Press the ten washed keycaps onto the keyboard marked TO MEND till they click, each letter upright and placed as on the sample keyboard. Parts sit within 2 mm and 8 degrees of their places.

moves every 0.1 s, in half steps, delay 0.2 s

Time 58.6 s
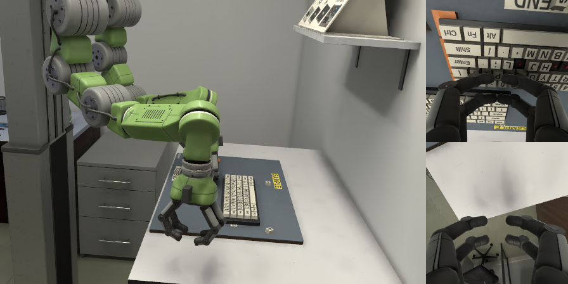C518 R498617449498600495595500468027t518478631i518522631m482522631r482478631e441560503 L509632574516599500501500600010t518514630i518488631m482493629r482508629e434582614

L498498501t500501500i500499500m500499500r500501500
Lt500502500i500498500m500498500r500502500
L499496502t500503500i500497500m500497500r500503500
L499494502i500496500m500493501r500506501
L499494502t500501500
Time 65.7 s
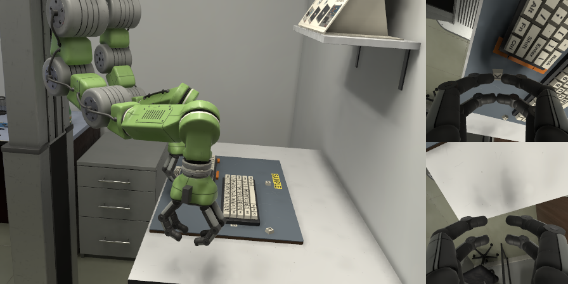C518 R498617449498600495595500468027t518478631i518522631m482522631r482478631e441561503 L489626543506599485592500539009t518513631i518488631m482491629r482507629e435582608

L522500559500402500500
L520500560500400500500
L518500559500400500500
L516500561500400500500
L514500560500400500500
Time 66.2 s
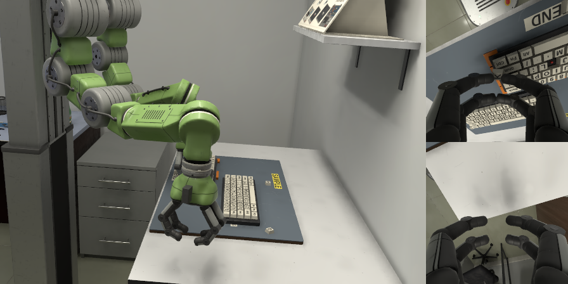C518 R498617449498600495595500468027t518478631i518522631m482522631r482478631e441561503 L496625557515599494535500594009t518513631i518488631m482491629r482507629e432580613

L512500560500400500500
L508498559500398500500
L505498560500398500500
L504498557500400500500
L503500553500402500500
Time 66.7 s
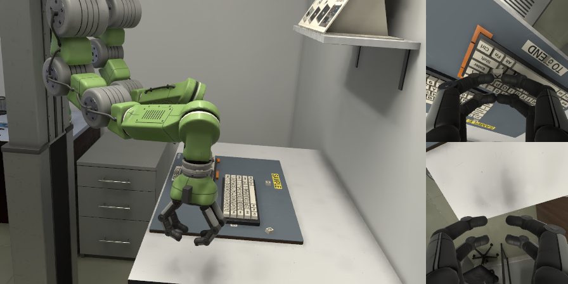C518 R498617449498600495595500468027t518478631i518522631m482522631r482478631e442561503 L499625573513599508445501584009t518513631i518488631m482491629r482507629e432576615

L501500548502410501500
L499500539502424501500
L499500525500450500500
L499500512500474500500
L498508506
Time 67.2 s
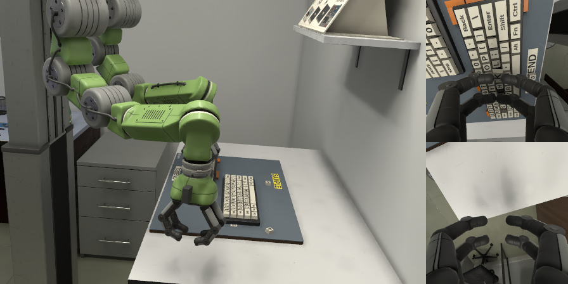C518 R498617449498600495595500468027t518478631i518522631m482522631r482478631e442561503 L500625586502599515401500515009t518513631i518488631m482491629r482507629e433571616

L499518502501498498500
L498522501
L498518501
hold
L498502501
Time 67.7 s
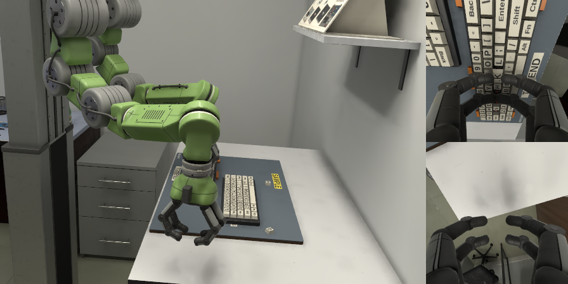C518 R498617449498600495595500468027t518478631i518522631m482522631r482478631e441561503 L500628587501599516400500503009t518513631i518488631m482491629r482507629e433571616

L498500501
hold
hold
L497504503
L497510503
L497512503
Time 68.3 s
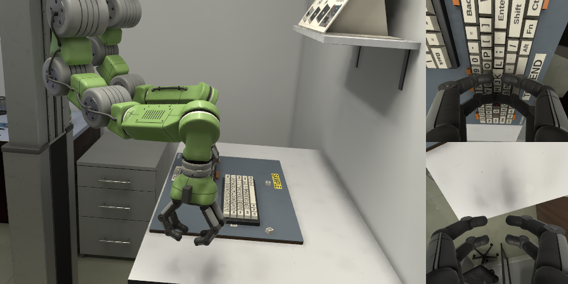C518 R498617449498600495595500468027t518478631i518522631m482522631r482478631e441561503 L500629587501599516400500503009t518513631i518488631m482491629r482507629e433572616

L499510502500502500500
L498506501
Lt500497499i500505498m500502500r500499500
hold
hold
Lt500498499i500503499m500500499
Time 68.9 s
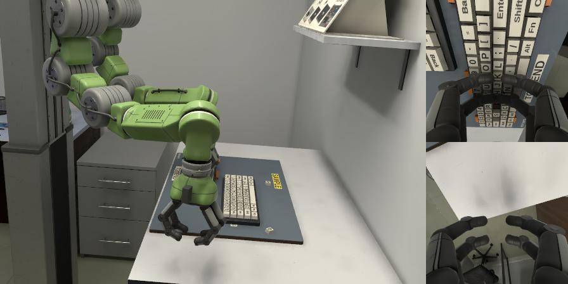C518 R498617449498600495595500468027t518478631i518522631m482522631r482478631e442561503 L500632588501599515400500504009t518513631i518488631m482492629r482507629e432573616

L497500503t500500499i500501500m500499500r500500499
Lt500501500i500499500m500498500r500501500
Lt500502500i500498500m500498500r500502500
L498496501t500503500i500497500m500497500r500503500
L498494501t500504500i500496500m500497500r500504500
L499494502t500502500m500495501r500506501
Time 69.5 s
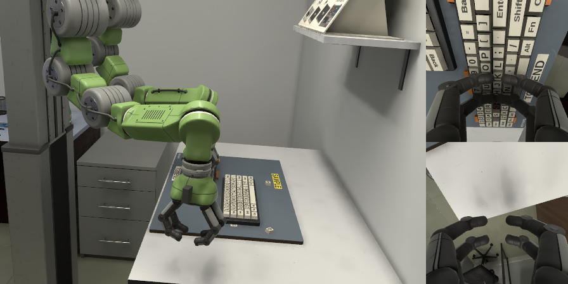C518 R498617449498600495595500468027t518478631i518522631m482522631r482478631e442561503 L500632588501599516400500504011t518514631i518487631m482490629r482508629e432573616

Lr500506501
Lm500496501
Lt500499500r500503501
Lt500495500i500503500m500502501r500498501
L498498506t500494500i500505500m500504501r500496501
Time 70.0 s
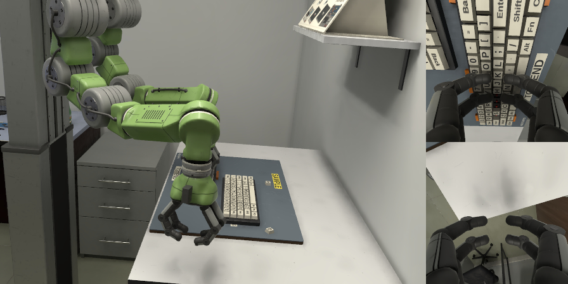C518 R498617449498600495595500468027t518478631i518522631m482522631r482478631e441561503 L500631588501599516400500504017t518517631i518484631m482485630r482515630e432572616

L497498510t500495500i500505500m500505500r500495500
L498498508t500496500i500505500m500505500r500495500
Lt500497500i500505500m500505500r500495500
Lt500497500i500505500m500505500r500495500
Lt500496500i500505500m500505500r500495500
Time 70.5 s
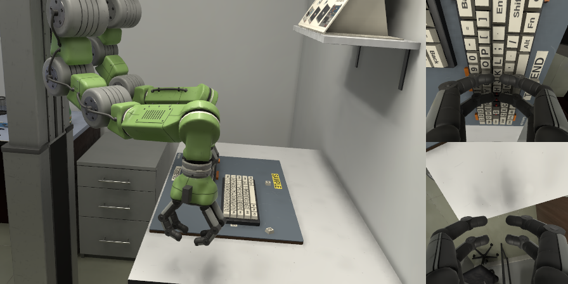C518 R498617449498600495595500468027t518478631i518522631m482522631r482478631e441561503 L500631589501599516400500504005t518510631i518489631m482489631r482511631e432572616

Lt500496500i500504500
L498502501t500499499i500503498m500504498r500497498
Lt500498498i500505497m500505497r500495497
L498502501m500505497
L498510501
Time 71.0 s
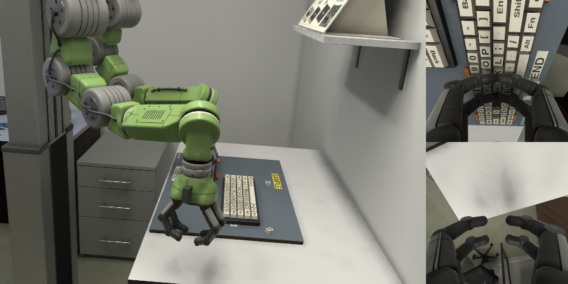C518 R498617449498600495595500468027t518478631i518522631m482522631r482478631e442561503 L500631589501599516400500504000t518507631i518493631m482493632r482506631e432572616

L497520503
L494528505t500496498i500507497m500508496r500492496
L492536506t500492496i500513493m500515491r500485491
L492536506t500487494i500519489m500521485r500479485
Lt500488494
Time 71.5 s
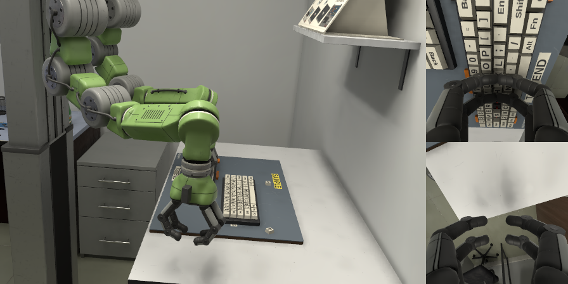C518 R498617449498600495595500468027t518478631i518522631m482522631r482478631e442561503 L500632588502599515400501504000t518506628i518495628m482494631r482506631e432573616

hold
hold
L494524507t500491497i500516493m500517487r500483488
L493516508t500501501i500503499m500504494r500496495
L498502514t500512504i500489503m500489499r500511499
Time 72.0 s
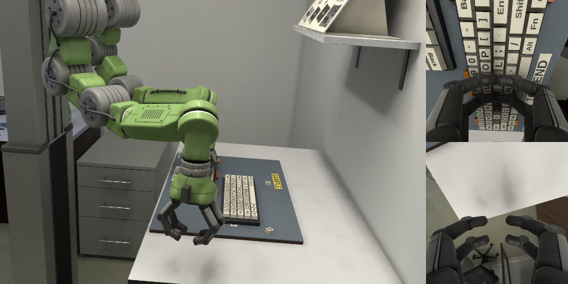C518 R498617450498600495595500468027t518478631i518522631m482522631r482478631e442561503 L500633588502599513400502504000t518505626i518495627m482495631r482505630e432573617

R501498502 L505484526t500517506i500483504m500484501r500517501
R500500513498500499500 L523464557502500501500t500516506i500484504m500485502
R504504528 L542452585498500499500t500509502
R513512562496500501500 L554450614t500502499
R526520595493500502500 L560454630498500499500i500499500m500499500
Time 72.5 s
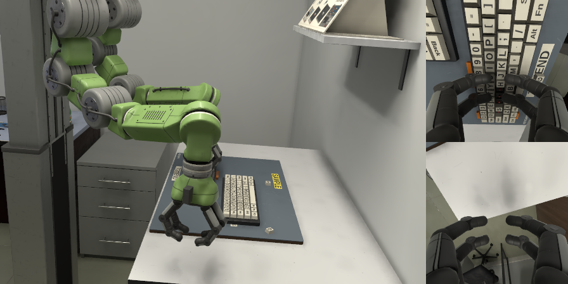C518 R499617451498600494595500468027t518478631i518522631m482522631r482478631e441561505 L504628596501599514400500504026t518522633i518480631m482480631r482520631e433571618

R535526623493500502500 L557460640496500501500t500499499e546494515
R540528635493500502500e492506527 L546468641t500499499e546500522
R538532634493500502500e498508537 L532480641498500499500e525500514
R535532623493500502500 L517490640498500499500
R524534590496500501500 L501496640498500499500
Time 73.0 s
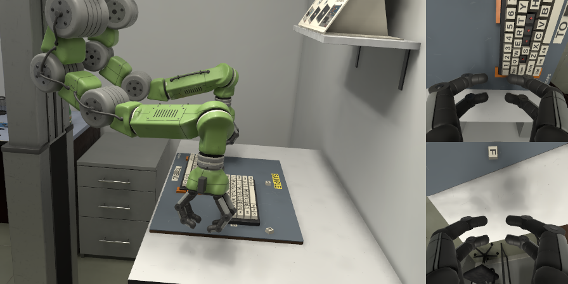C518 R506623475496599489595500468027t518478631i518522631m482522631r482478631e438563514 L517618627500599510400499504029t518523631i518478631m482478631r482522631e441570621

R514530552 L486498640498500499500
R504528522 L472500640498500499500
R500524506 L464500637498500499500
R498518499 L462500624
R498510499500500500500 L463500606500500500500
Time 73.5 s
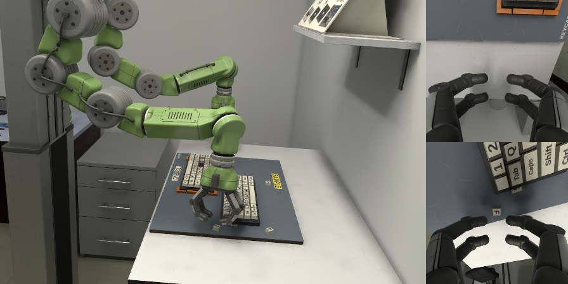C518 R512631496495599485595500467027t518478631i518522631m482522631r482478631e439565519 L517617664500600506400499504028t518522630i518478631m482478631r482522631e447569631

R498504499 L473498571500500500500
L483498537
L492498512
hold
L499498498
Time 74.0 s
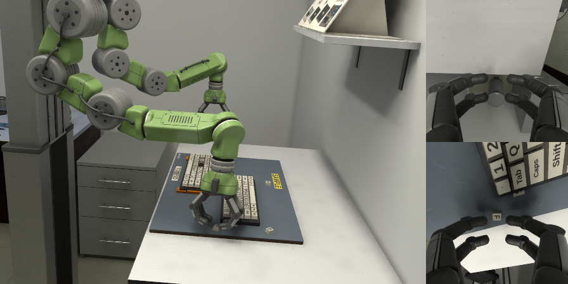C518 R512634496495599485595500468027t518478631i518522631m482522631r482478631e440566519 L510618688500600504400500504028t518522630i518478631m482478631r482522631e449569639

hold
hold
hold
hold
R499500498
R497502495 L497498497
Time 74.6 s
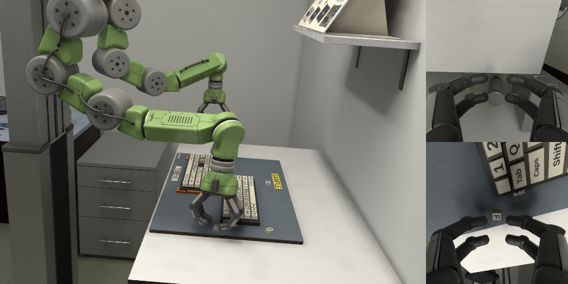C518 R512634496495599485595500468027t518478631i518522631m482522631r482478631e440566519 L509618688500600505400500504028t518522630i518478631m482478631r482522631e449569639

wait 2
R498498499
hold
R498504499
R498514499500502500500
R498520499500504500500
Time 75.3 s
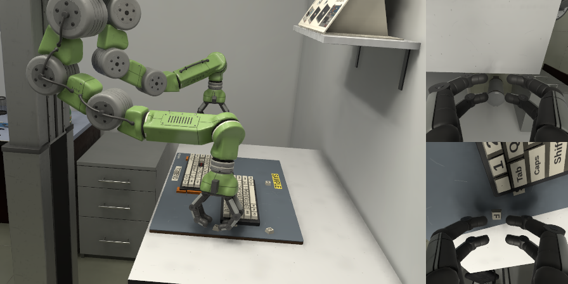C518 R512634495495599485595500468027t518478631i518522631m482522631r482478631e440566518 L509618688500600505400500504028t518522630i518478631m482478631r482522631e449569639

R498520499
R496514499
R498506499
L499500498
Ri500501501
